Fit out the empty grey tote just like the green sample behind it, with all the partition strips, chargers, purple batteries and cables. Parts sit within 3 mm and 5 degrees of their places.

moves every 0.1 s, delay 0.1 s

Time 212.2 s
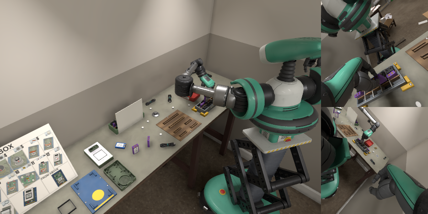C538 R718660536500600502413499550003t515534624i516560625m506543574r490540566l478539560e772674481 L577716552503600497427504568000t515464624i516442626m507455563r490458556l478458550e531660497

L501500499499501499500
L502501499499501499500
L501503500
L500505500
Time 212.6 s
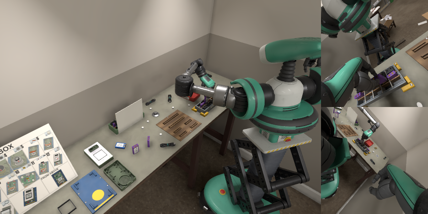C538 R718660536500600502413499550003t515534624i516560625m506543574r490540566l478539560e772674481 L578716552504600496428505569000t515464624i516442626m507455563r490458556l478458550e532660497

L500505499
L500504499
L500504500
L500505500
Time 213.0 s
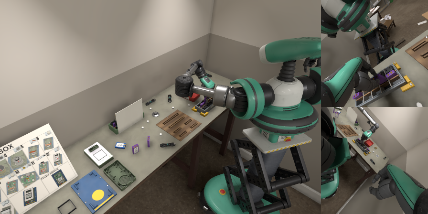C538 R718660536500600502413499550003t515534624i516560625m506543574r490540566l478539560e772674481 L578719552504600496428505569000t515464624i516442626m507455563r490458556l478458550e532661497

L500505500
L500504500
L500504500
L500505500
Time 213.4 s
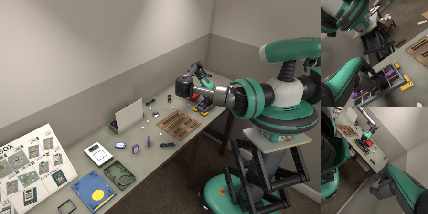C538 R718660536500600502413499550003t515534624i516560625m506543574r490540566l478539560e772674481 L578721552504600496428505569000t515464624i516442626m507455563r490458556l478458550e532662498

L500505500
L500504500
L500504500
L500505500
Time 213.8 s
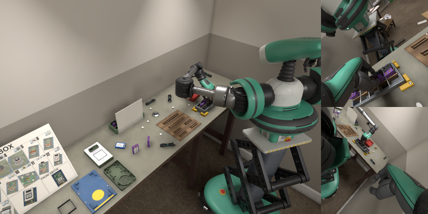C538 R718660536500600502413499550003t515534624i516560625m506543574r490540566l478539560e772674481 L578723552504600496428505569000t515464624i516442626m507455563r490458556l478458550e532663498

L500505500
L500504500
L500504499
L500503499
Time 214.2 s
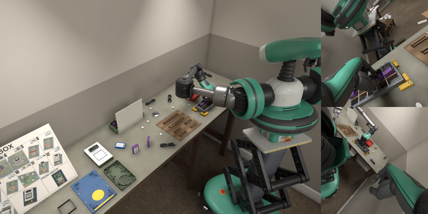C538 R718660536500600502413499550003t515534624i516560625m506543574r490540566l478539560e772674481 L578725552504600496428505569000t515464624i516442626m507455563r490458556l478458550e532664498

hold
L500500500
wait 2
L500500500t501492498i501509497
Lt500499500i500501500
Lt500501500i500499500
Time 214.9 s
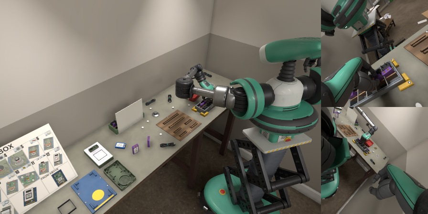C538 R718660536500600502413499550003t515534624i516560625m506543574r490540566l478539560e772674481 L578726552504600496428505569001t515464624i516442626m507455563r490458556l478458550e532664498

Lt500501500i500498500
Lt500502500i500498500
Lt500502500i499497500
Lt500502500
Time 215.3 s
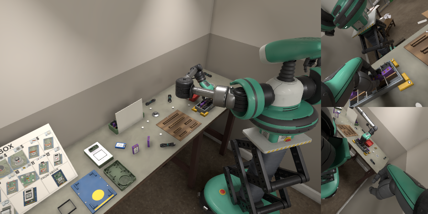C538 R718660536500600502413499550003t515534624i516560625m506543574r490540566l478539560e772674481 L578726552504600496428505569003t514466625i516440626m507455563r490458556l478458550e532664498

hold
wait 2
Li500499499
hold
hold
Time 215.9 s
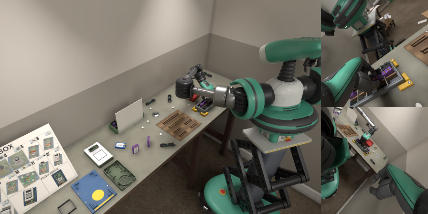C538 R718660536500600502413499550003t515534624i516560625m506543574r490540566l478539560e772674481 L578726552504600496428505569006t514468625i515438626m507455563r490458556l478458550e532664498

hold
L499494499i500500501
L498482498500499500500
L490476491500492500500
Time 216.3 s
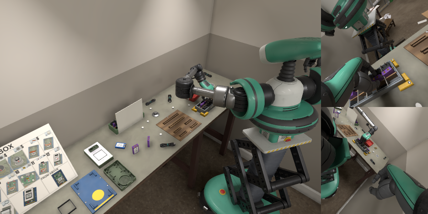C538 R718660536500600502413499550003t515534624i516560625m506543574r490540566l478539560e772674481 L578725551504600496428505569007t514468625i515437625m507455563r490458556l478458550e532664498

L476481477500481500500i500501500m500501504r500500503l500501503e480489458
L464489466500470500500t501501500r500501504e476490436
L459494462500462500500m499501508r500502507l501502506
L459497463500458500500l501501503
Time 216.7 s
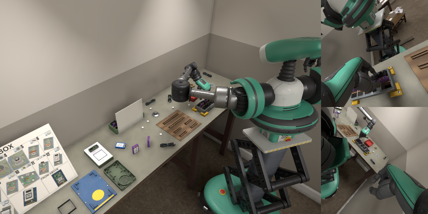C538 R718660537500600502413499550003t515534624i516560625m506543574r490540566l478539560e772674481 L568717543504600497413505548006t515468625i515437626m507456566r490458558l478459553e525660481

L463498466500458500500r500500504
L466498468500458500500m500500502r500500502l500500502
L468498470500457501500m500500502r500500502
L469498471500457501500m500500502r500500502e521494435
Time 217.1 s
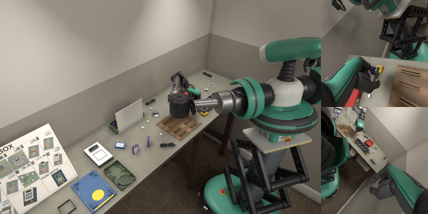C538 R718660536500600502413499550003t515534624i516560625m506543574r490540566l478539560e772674481 L552716528504600500401504487007t515469625i515437626m506457571r490459564l478460556e523657447

L469498472500458500500m500500502r500500502l500500502e526495441
L470499472500458500500e530494447
L471499473499457500500l501500501e533491452
L472498474499457500500
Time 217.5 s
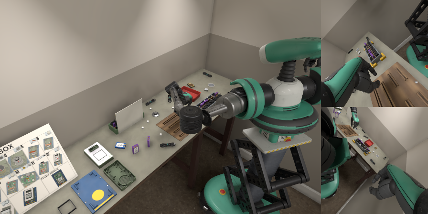C538 R718660536500600502413499550003t515534624i516560625m506543574r490540566l478539560e772674481 L539716516502600502428503430007t515469625i515437626m506457574r490459566l478460559e534654421

L472498474500458500500
L472498473500458501500
L472499473499458500500l500501501
L471499474499457500500e526471487
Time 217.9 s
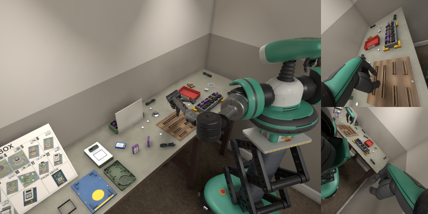C538 R718660536500600502413499550003t515534624i516560625m506543574r490540566l478539560e772674481 L526715505500600502485502401007t515469625i515437626m506457574r490459566l479460559e549647405

L470499474499457500500e522468493
L470498473500458500500e517469498
L469498471500458500500e513481499
L467499470499457500500e508497496
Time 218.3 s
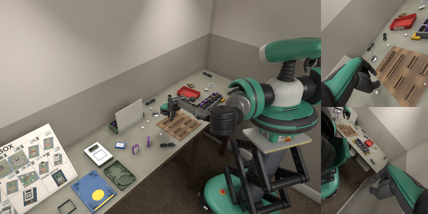C538 R718660536500600502413499550003t515534624i516560625m506543574r490540566l478539560e772674481 L513715493500600501547501412007t515469625i515437626m506457574r490459566l478461560e558634401

L465499468499457499500e503508496
L463498467499458500500e499511497
L462499466499461500500e494510500
L464500468499467500500
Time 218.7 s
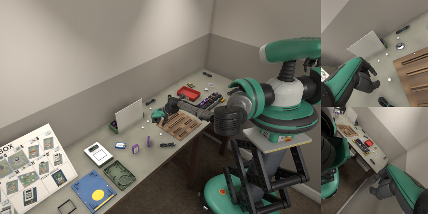C538 R718660536500600502413499550003t515534624i516560625m506543574r490540566l478539560e772674481 L496714478500600500593500462007t515469625i515437626m506457574r490459566l478461560e560636400

L469502472499474500500
L477507479499482500500
L487513488499490500500
L495514495
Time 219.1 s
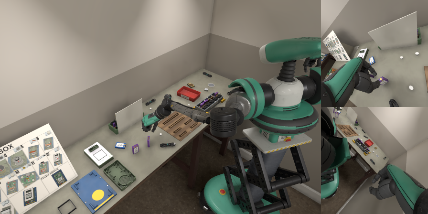C538 R718660536500600502413499550003t515534624i516560625m506543574r490540566l478539560e772674481 L485715468500600500600500494007t515469625i515437626m506457574r490459566l478461560e557637401

hold
L500502500
hold
hold
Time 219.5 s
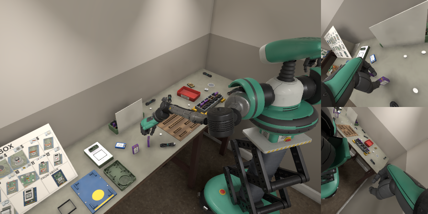C538 R718660536500600502413499550003t515534624i516560625m506543574r490540566l478539560e772674481 L484719467500600500600500497007t515469625i515437626m506457574r490459566l478461560e556638402

L500504500t500503500i500498500
L500508500
L500511499
L500513499
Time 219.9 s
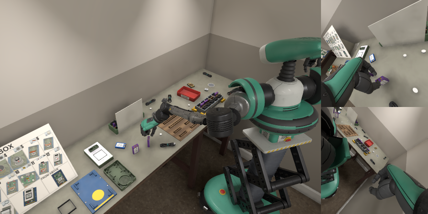C538 R718660536500600502413499550003t515534624i516560625m506543574r490540566l478539560e772674481 L484721467500600499600500497010t515471625i515436626m506457574r490459566l478461560e555638402

L500512500
L500510500500501499500
L500508500
L500506500500500500500
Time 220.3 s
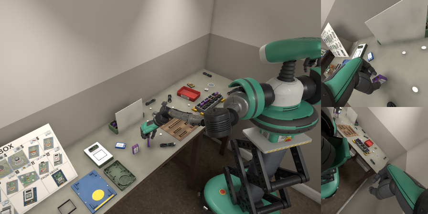C538 R718660536500600502413499550003t515534624i516560625m506543574r490540566l478539560e772674481 L484726466501600499600499496011t515472625i515435626m506457574r490459566l478461560e553640403

L500503500
hold
L500500500
hold
Lt500495500i500504500
Lt500493500i500506500
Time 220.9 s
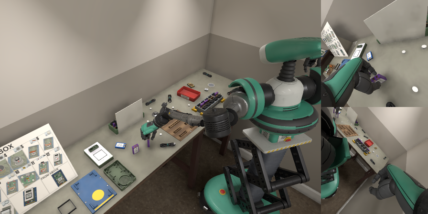C538 R718660536500600502413499550003t515534624i516560625m506543574r490540566l478539560e772674481 L484727466501600499600499496010t515472625i515435626m506457574r490459566l478461560e553640403

Li500507500
Lt500494500i501507500
Lt500494500
Lt500494498i501506498l500499499
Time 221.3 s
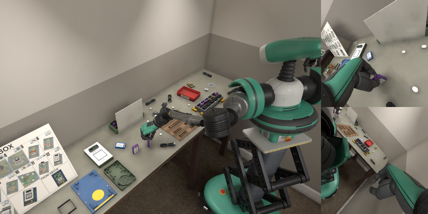C538 R718660536500600502413499550003t515534624i516560625m506543574r490540566l478539560e772674481 L484727466501600499600499496001t515466625i516441627m506457574r490459566l478461560e553640403

Lt501489496i502512495m500500497r500500497l501499498
Lt502485494i503516493l501500497
L500499500m500500497r500500497l501499497
L500494500t501484495i502515495m500500497r500500497
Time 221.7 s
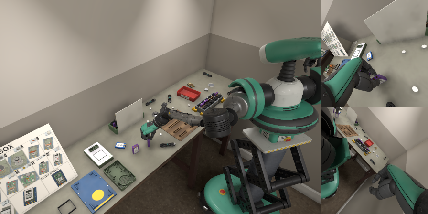C538 R718660536500600502413499550003t515534624i516560625m506543574r490540566l478539560e772674481 L484727466501600499600499496000t515464625i517443626m506457571r490459564l479461557e553640403

L500489500t502485495m500500497r500500497l501500498e505500497
L500486500m500500497l500500498
L500484500m500500497r500500497l500500498
L500484500
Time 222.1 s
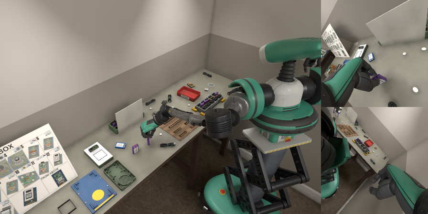C538 R718660536500600502413499550003t515534624i516560625m506543574r490540566l478539560e772674481 L484723466501600499600499496000t515464624i516443626m506457568r490460561l479460555e554640402

L501487499i503516494m500500497r500499497l500499498
L501490499
L500492500m500500497r500499498l500499498
hold
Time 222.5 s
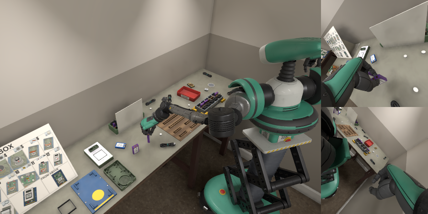C538 R718660536500600502413499550003t515534624i516560625m506543574r490540566l478539560e772674481 L484717466501600499600499496000t515464624i516443626m506456565r490459558l478459552e557638401

L499498500
Lm500499499r500499499l500499499
hold
L500498500
L502488502
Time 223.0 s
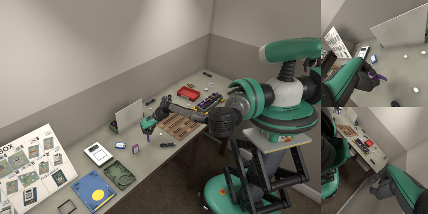C538 R718660536500600502413499550003t515534624i516560625m506543574r490540566l478539560e772674481 L484717466501600499600499496000t515464624i517443626m506456563r490458557l478458551e557638401

L505478506500501500500
L514478519500503500500
L525485534500505500500
L532493545499506500500e484504508
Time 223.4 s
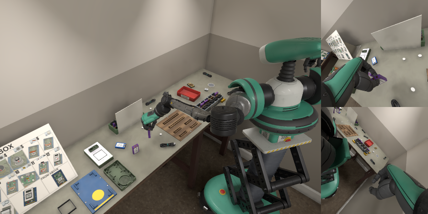C538 R718660536500600502413499550003t515534624i516560625m506543574r490540566l478539560e772674481 L487710470501600500600499494000t515464624i517443626m506455563r490458556l478458551e558636401

L535498549500507500500e478508513
L536499551500508500500e473508519
L537500551500508500500e470509523
L538500551500509500500t504485495r500499499e468511527
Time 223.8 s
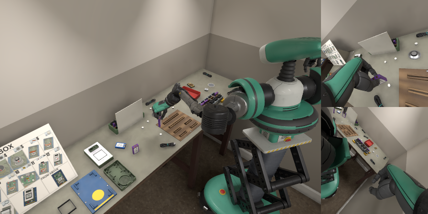C538 R718660536500600502413499550003t515534624i516560625m506543574r490540566l478539560e772674481 L504708493500600499598500483000t515464624i517443626m506455563r490458556l478458551e546639409

L537500551500510500500e466515534
L537500551500510500500
L537499551500510500500
L539500549500510500500
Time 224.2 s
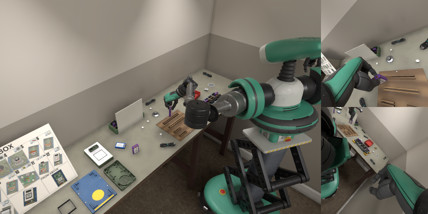C538 R718660536500600502413499550003t515534624i516560625m506543574r490540566l478539560e772674481 L518708512500600499596500471000t516464625i517443626m506455563r490457556l478458551e535644421

L541500547500510500500
L544500545500510500500
L547500541500510500500
L551500537501510500500
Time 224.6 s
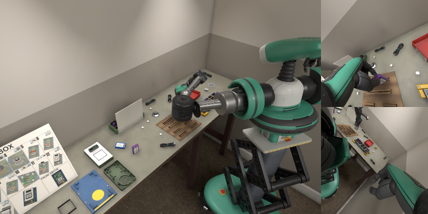C538 R718660536500600502413499550003t515534624i516560625m506543574r490540566l478539560e772674481 L536708533499600498590500457000t517464625i517443626m506455563r490457556l478458551e524654444

L553499534501510500500
L554500532500510500500e505522561
L554500531500509500500e511519562
L554499531500508500500e517517562
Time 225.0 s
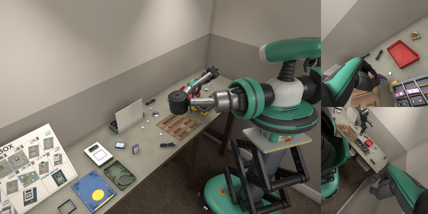C538 R718660536500600502413499550003t515534624i516560625m506543574r490540566l478539560e772674481 L558708548499600499583500444000t517464625i517443626m506455563r490457556l478458551e523666470

L554500530500508500500e523515559
L550500529501507500500e525508552
L545502525501505500500e524498545
L536507520500504500500e520490535
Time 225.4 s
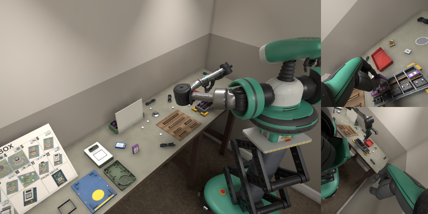C538 R718660536500600502413499550003t515534624i516560625m506543574r490540566l478539560e772674481 L584708562498600499575501434000t517464625i517443626m506455563r490457556l478458551e535671500

L527512515t501485495e516492525
L514516508e508500511
L504517502
L500510500
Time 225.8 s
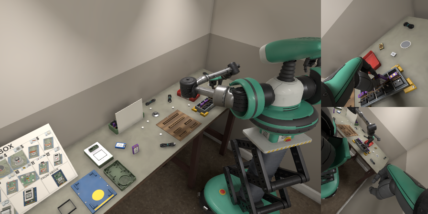C538 R718660536500600502413499550003t515534624i516560625m506543574r490540566l478539560e772674481 L593713567497600499574501432000t516464625i517443626m506455563r490457556l478458551e539669507

hold
hold
hold
L500500499500502500500
L499502499500504501500
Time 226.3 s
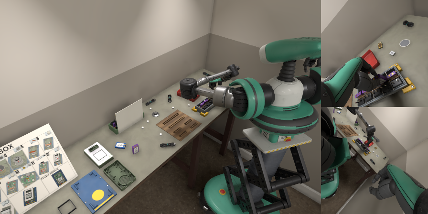C538 R718660536500600502413499550003t515534624i516560625m506543574r490540566l478539560e772674481 L593716567498600499573501432000t516464625i517443626m506455563r490457556l478458551e539670506

L499503500
L499503500501501500500
L500504500
L500505500
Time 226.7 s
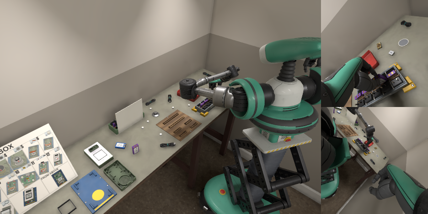C538 R718660536500600502413499550003t515534624i516560625m506543574r490540566l478539560e772674481 L593717567497600499571502429000t516464625i517443626m506455563r490457556l478458551e539671505

L500505500
L500505500
L500505500
L500505500
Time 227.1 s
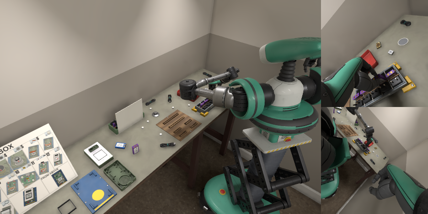C538 R718660536500600502413499550003t515534624i516560625m506543574r490540566l478539560e772674481 L593719567497600500571502429000t516464625i517443626m506455563r490457556l478458551e539672505

L500505500
L500505500
L500505499
L500505499
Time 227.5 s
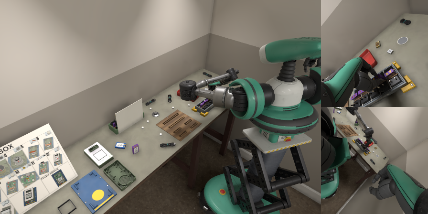C538 R718660536500600502413499550003t515534624i516560625m506543574r490540566l478539560e772674481 L593722567497600500571502429000t516464625i517443626m506455563r490457556l478458551e539673505

L500505500
L500505500
L500505500
L500505500
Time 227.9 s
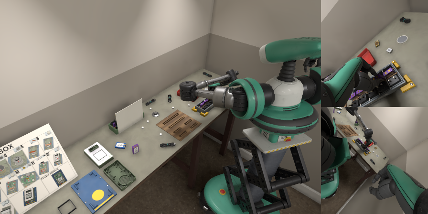C538 R718660536500600502413499550003t515534624i516560625m506543574r490540566l478539560e772674481 L593724567497600500571502429000t516464625i517443626m506455563r490457556l478458551e539674505

L500505500
L500506500
L500504500
L500500500
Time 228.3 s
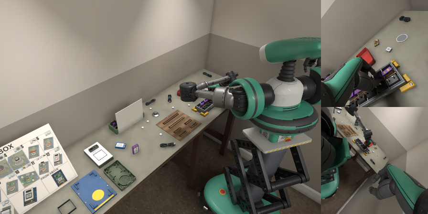C538 R718660536500600502413499550003t515534624i516560625m506543574r490540566l478539560e772674481 L593726567497600500571502429000t516464625i517443626m506455563r490457556l478458551e539675504

hold
L500500500
hold
hold
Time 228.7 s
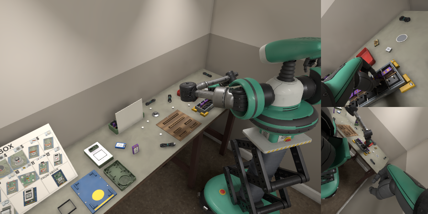C538 R718660536500600502413499550003t515534624i516560625m506543574r490540566l478539560e772674481 L593726567497600500571502429000t516464625i517443626m506455563r490457556l478458551e539675504

hold
Lt501489497i501512496
Lt500496499i500504499
Lt500501500i500499500
Lt500501500i501499500
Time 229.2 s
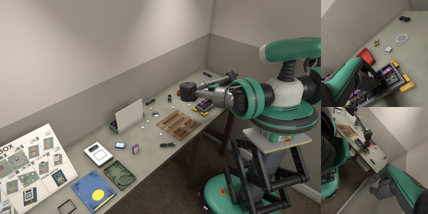C538 R718660536500600502413499550003t515534624i516560625m506543574r490540566l478539560e772674481 L593726567497600500571502429001t516464625i516442626m506455563r490457556l478458551e539675504

Lt500502500i500499500
Lt500503500i500498500
Lt500506500i499495499m500500502r500501501l500501501
Li500496499r500501502l501502504
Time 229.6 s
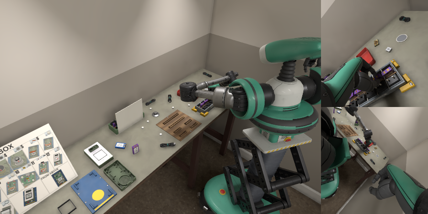C538 R718660536500600502413499550003t515534624i516560625m506543574r490540566l478539560e772674481 L593726567497600500571502429003t516466625i516440627m506455563r490457556l478458551e539675504

Lt499505500i499498499m500501507r500502506l500501503
Lt499504500m500501504r500501504l501502506
L500498499m500501507r500503504l500501503
L498487498t500503500i500501500m500500505r500502503l500500503
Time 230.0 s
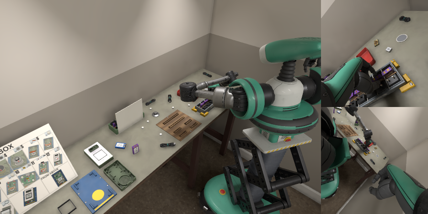C538 R718660536500600502413499550003t515534624i516560625m506543574r490540566l478539560e772674481 L593726567497600500571502429008t515470624i515436625m507456568r490459560l478460555e539675504

L493477496m500500505r500501503l500500502
L478478487t500499500r500500502
L462486477500501500500t500497500r500500502
L451493470r500500502l501500501e469485445
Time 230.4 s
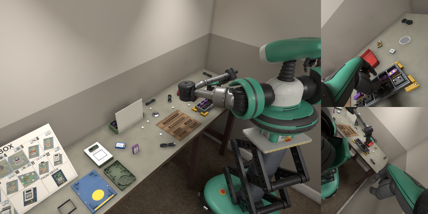C538 R718660537500600502413499550003t515534624i516560625m506543574r490540566l478539560e772674481 L589719565497600500571502429010t515473624i515437625m507457574r490461564l478460558e536672500

L446496468499501500500e471482435
L444497467499501500500t500499500r500499501e478481428
L445497466
L445498466500501500500
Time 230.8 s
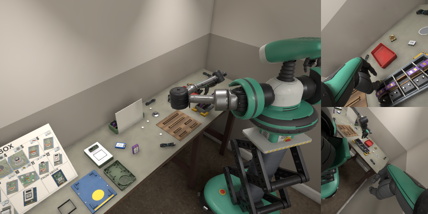C538 R718660536500600502413499550003t515534624i516560625m506543574r490540566l478539560e772674481 L566717552498600499570501428008t515470624i515437625m507457574r490461566l479460559e523665473

L444498466500502500500
L444497466
L445497465500501499500e519479435
L447498463
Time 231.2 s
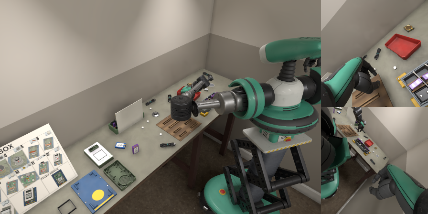C538 R718660536500600502413499550003t515534624i516560625m506543574r490540566l478539560e772674481 L542716537498600499568501427007t515469624i515437625m507457574r490460566l479460559e524655442

L449498460500501500500
L452498455
L455497452500501500500
L458498451500502499500e534485465
